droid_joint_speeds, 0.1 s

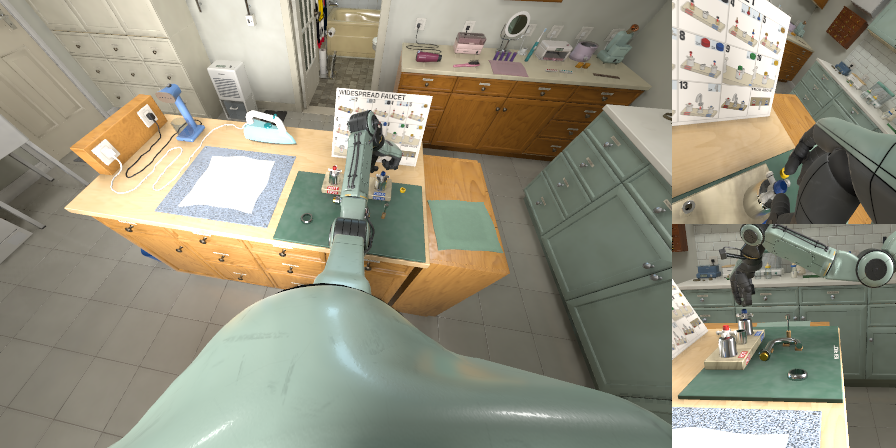R joints 18 46 70 -30 -95 49, 732 -313 139, -2 2 -100, 23 -97 -3, 15, tips 22 32 129, 23 81 130, 8 52 89, -13 49 79. Torso joints 654. Camera 100 -13 762, 55 -10 -83, -18 -98 0

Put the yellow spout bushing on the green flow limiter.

[0.34, 0.03, -0.21, 0.16, 0.37, -0.24, 0.87, 0.000, 0.000, 0.000, 0.000, 0.000, 0.000, 0.000, 0.000, 0.000, 0.000, 0.000, 0.000, -0.001]
